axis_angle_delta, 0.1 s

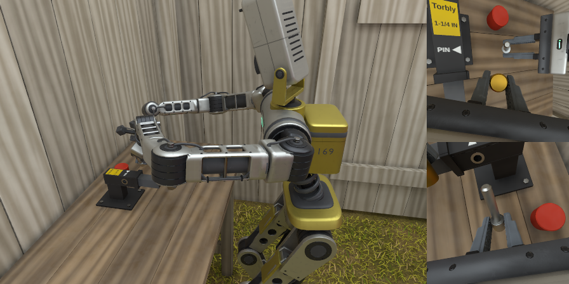R 568 -131 85, 13 55 -83, 98 -18 3, 22. L 518 -50 157, 24 -51 -83, -39 -83 40, 27. Base. Camera 172 907 729, 9 -88 -47, -100 -9 -3

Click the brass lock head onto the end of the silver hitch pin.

right position: -0.2 0.5 0.5; rotation: -0.99 0.09 -0.12 8.7; gripper: 0.0
left position: 0.9 3.6 1.6; rotation: -0.72 0.55 0.42 9.4; gripper: 0.0
base: 0.0 0.0 0.0
